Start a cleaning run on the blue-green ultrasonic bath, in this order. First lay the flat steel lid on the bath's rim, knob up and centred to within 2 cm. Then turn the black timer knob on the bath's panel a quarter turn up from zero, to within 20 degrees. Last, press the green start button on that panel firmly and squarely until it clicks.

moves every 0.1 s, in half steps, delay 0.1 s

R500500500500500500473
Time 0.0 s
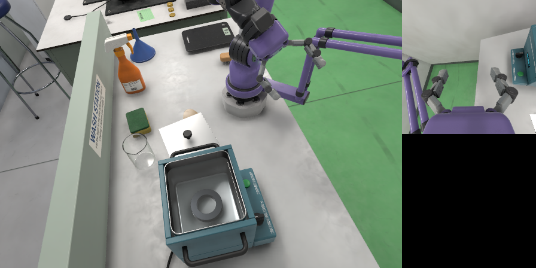C553 R535581342553550432416543467082

R494504497501502502500
R483508493500504504500
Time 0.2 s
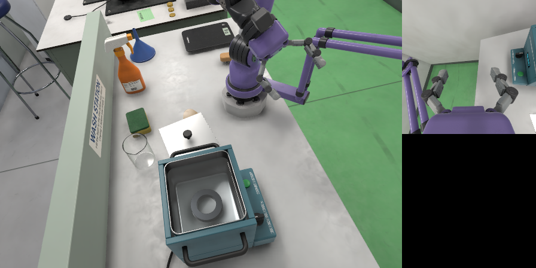C553 R534581341552551432416543468082

R462518488500510509500
R439530482503516514500
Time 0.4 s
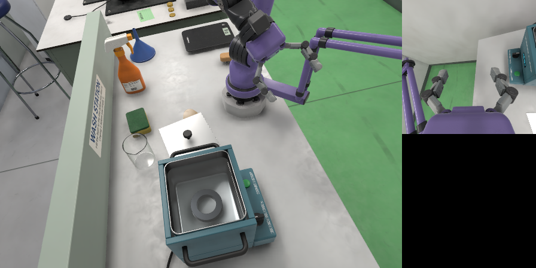C553 R530583340549552430414540470073

R417542485507520521500
R400554490511524526500
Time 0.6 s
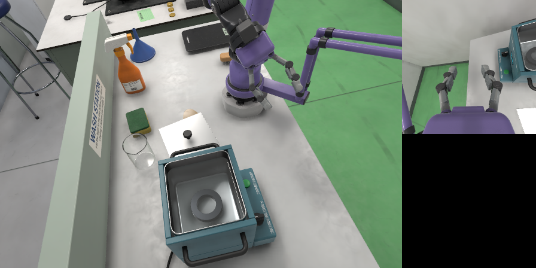C553 R519589338536559428408532480055

R392560500516524526500
R391564512518522526500
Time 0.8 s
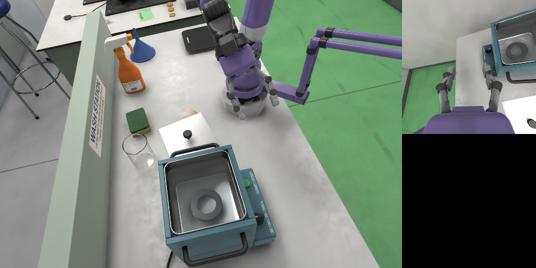C553 R507596338525566429404524489055

R396566525523522526500
R401568539526520525500
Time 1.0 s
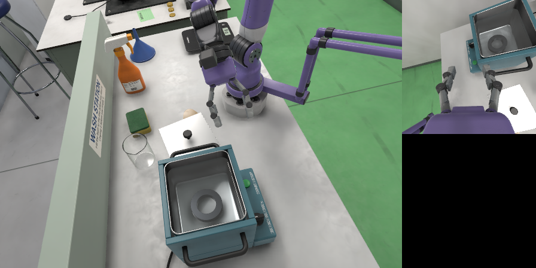C553 R498601340516572432402518496055

R406568554529516521500
R415568565532514517500
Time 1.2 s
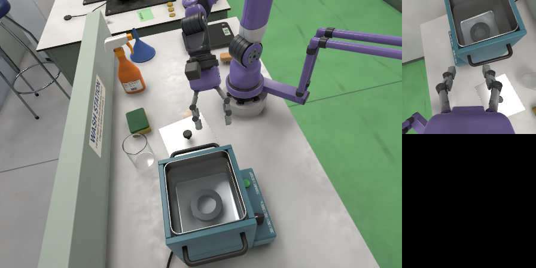C553 R485611348505581441401509505055

R425568576534514514500
R436566585537512510500
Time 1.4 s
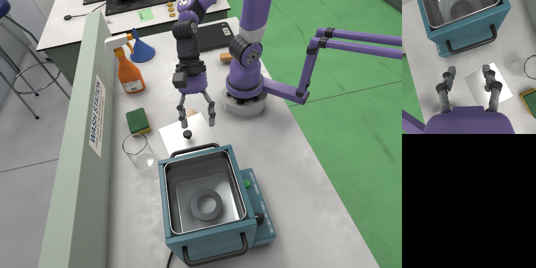C553 R477618356499588452401504510055

R451564587535508506500
R463566580533506503500
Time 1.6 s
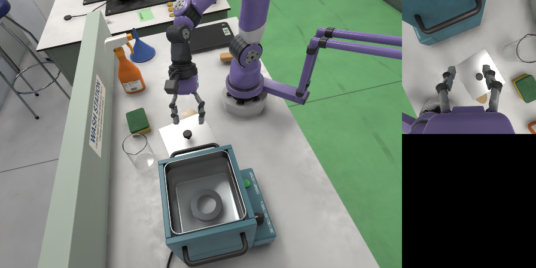C553 R474624363497592460401502512055

R475562565527504499500
R488554547518504500500
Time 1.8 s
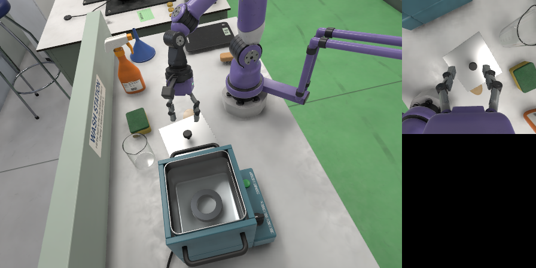C553 R470632372497596471401501514055

R496542527512502501500
R499530512
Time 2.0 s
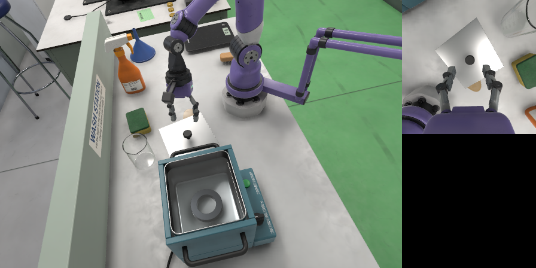C553 R470636374497596474401501514055

R499516503
R500506500
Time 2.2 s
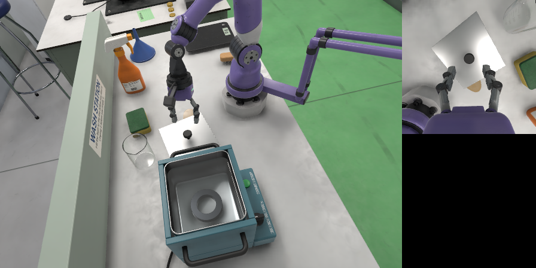C553 R470638374497597474401501514055

hold
hold
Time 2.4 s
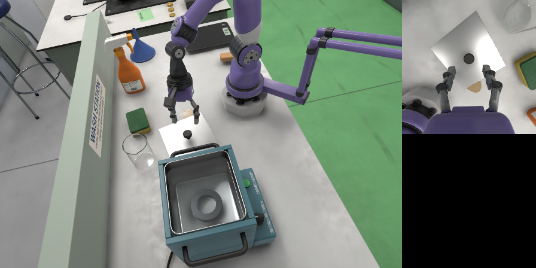C553 R470638374497597475401500514055

hold
R501508497
R499518494
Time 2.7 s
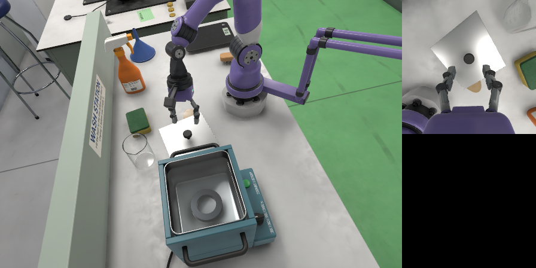C553 R470639374497597475401500514055

R498532492
R499544489
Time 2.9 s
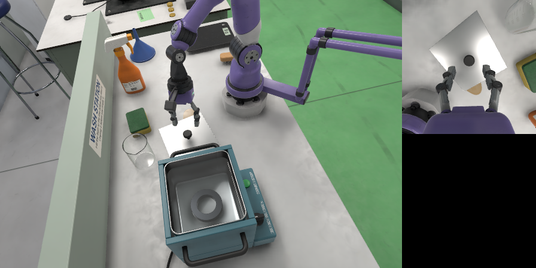C553 R470643373497597475401501515055

R500544487
R499536489
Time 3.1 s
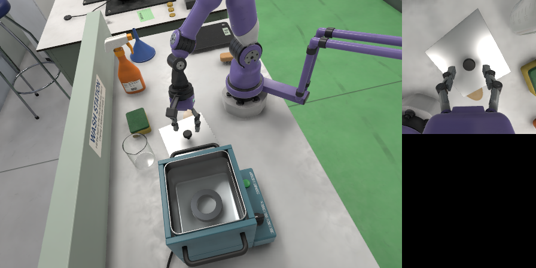C553 R470647372497597475401501514055

R499524494499500503500
R498512496
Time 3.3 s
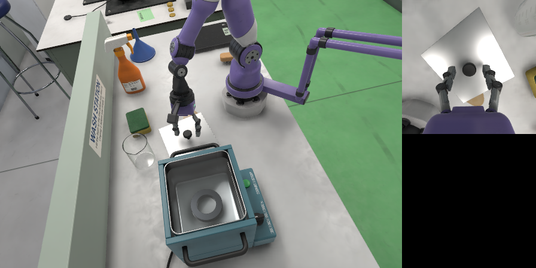C553 R470651371496597474401500514055

R499506498
hold
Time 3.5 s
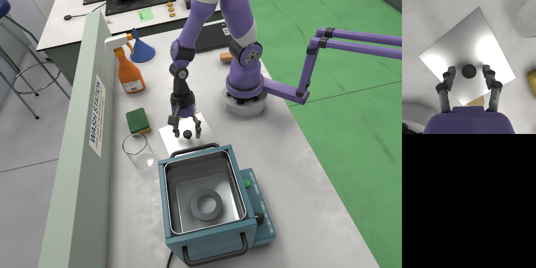C553 R470651371496597474401500514055

hold
R500498500500500500460
R500500500500500500460
R500500500500500500460
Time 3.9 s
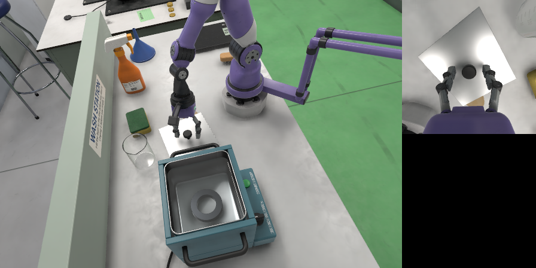C553 R470651371496597474401500514055

hold
hold
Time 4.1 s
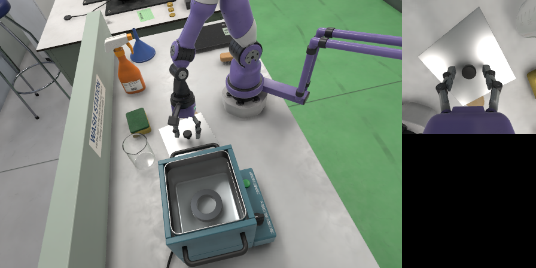C553 R470651371496597474401500514054

R500500500500500500460
R500500500500500500469
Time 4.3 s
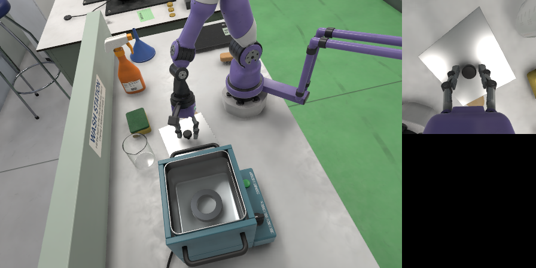C553 R470651371496597474401500514027

hold
hold
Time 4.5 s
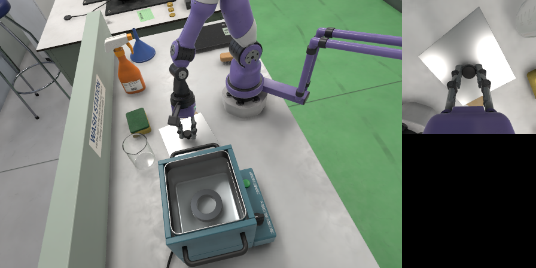C553 R470651371496597474401500514026

hold
R500494500
R499482498
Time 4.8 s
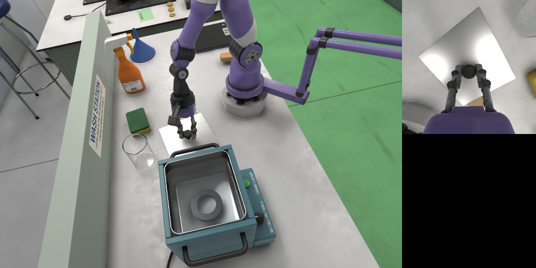C553 R470650371496597474401500514026

R499462498
R497442499
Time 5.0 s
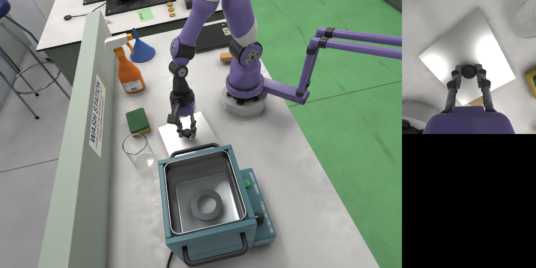C553 R470646370496597474401499514026

R496420497499502498500
R497402495
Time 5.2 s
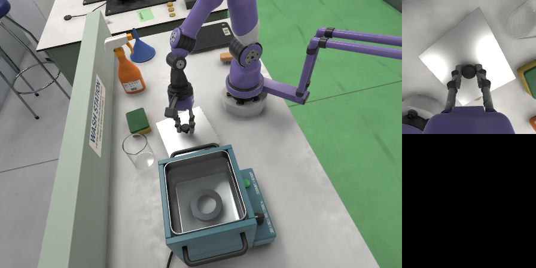C553 R469635370496597474401500515026

R498392492497502499500
R498390488497504499500
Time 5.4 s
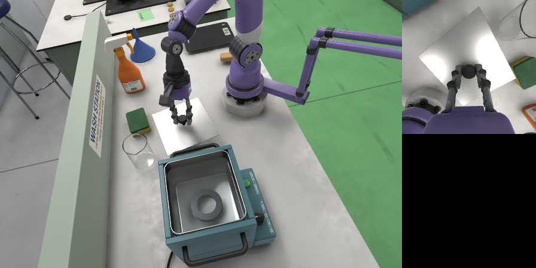C553 R469626370496596474401500516026

R499390480499506498500
R499396471502506499500
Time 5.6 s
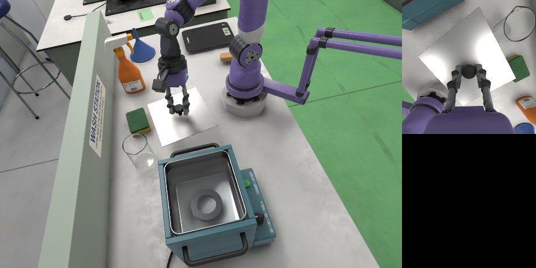C553 R469610367495596474402500519026

R497414456502506499500
R497438438500506500500
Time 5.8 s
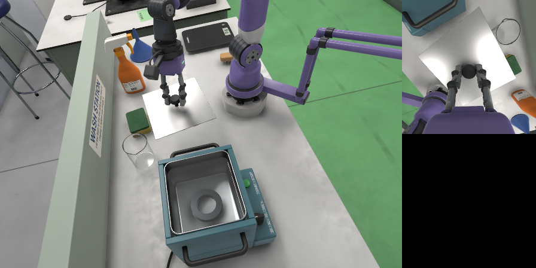C553 R469603363495597475402500521026

R501462416498508501500
R507480397498508501500
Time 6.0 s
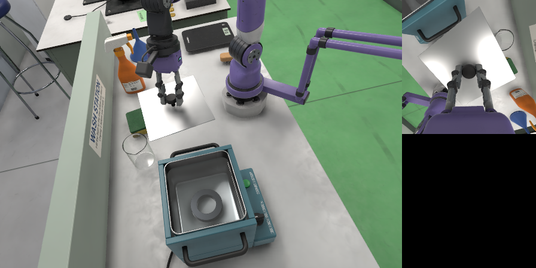C553 R469599354494597476403500524026

R514492389498508501500
R522496387497508499500
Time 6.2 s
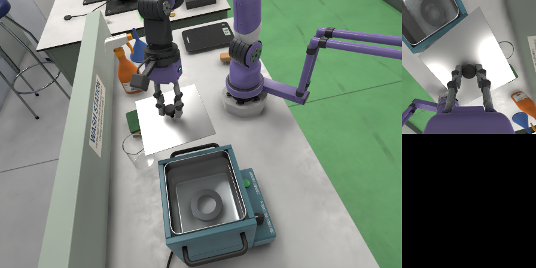C553 R471598339493597477404499528026

R529498388496506500500
R537500390496506502500
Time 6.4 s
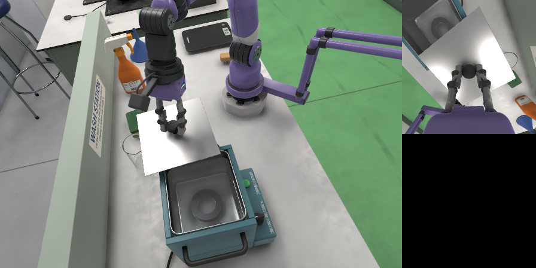C553 R473598330492597476404499529026

R544502398498508501500
R545502409497506499500
